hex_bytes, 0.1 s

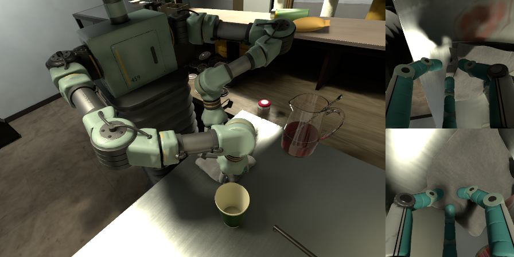R 37 581 390, -9 97 24, 64 -13 76, 25, tips 0 -20 145, 19 11 146, -17 10 145. L 13 562 527, 4 99 -16, 95 -8 -29, 29, tips 0 23 145, 19 -11 145, -19 -11 145. Camera 1519, -10 68 73, 99 15 0

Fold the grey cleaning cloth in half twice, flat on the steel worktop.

800800800800800800CD380080080080080080080080080080080B8218167CA86AF4D80076D7C27528687A58A485C7A5
